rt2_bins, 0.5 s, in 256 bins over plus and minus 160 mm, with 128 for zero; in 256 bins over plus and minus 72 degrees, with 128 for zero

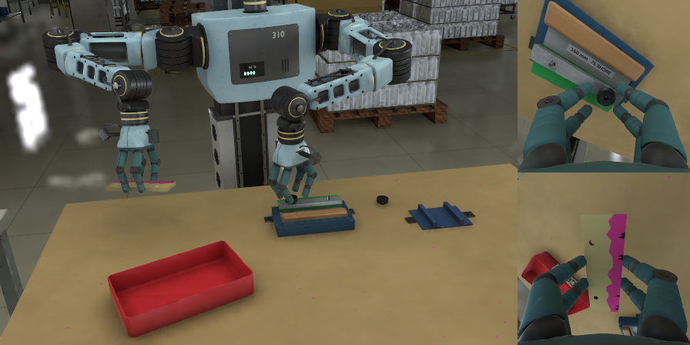R 334 -390 910, 23 -9 -97, -81 53 -24, 43, tips 18 -30 131, 19 30 131, -19 30 131, -19 -30 131. L 409 -49 851, -1 1 -100, 33 -94 -1, 30, tips 19 23 131, 19 -23 131, -19 -25 131, -19 22 131. Base. Camera 1438 -458 1412, -87 28 -42, 32 94 -5

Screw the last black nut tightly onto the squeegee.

0 128 128 128 128 128 128 189 128 128 128 128 128 128 128 128 128 128 128 128 134 197 135 128 127 160 189 128 128 128 128 128 128 128 128 128 128 128 128 128 128 128
